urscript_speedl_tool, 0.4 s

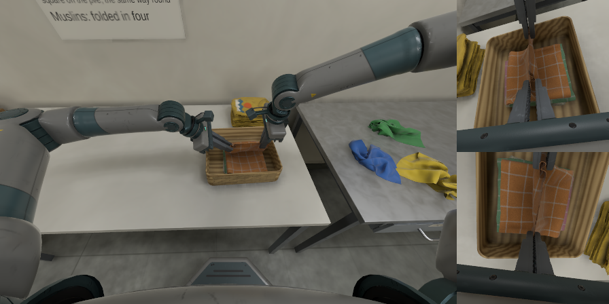R 139 458 438, -4 98 21, -5 -21 98, 2. L 1 462 429, 63 74 23, 13 20 -97, 11. Base. Head 0 49. Camera 577, 0 75 66, 100 0 0

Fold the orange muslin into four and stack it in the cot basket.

speedl(in_tool([-0.005, -0.056, 0.067, -0.06, 0.00, 0.00]), a=5) # right
rq_move(249) # right
speedl(in_tool([-0.045, 0.054, 0.052, 0.06, 0.01, 0.02]), a=5) # left
rq_move(253) # left
set_base([0.000, 0.000, 0.000])
set_head([0.00, 0.00])
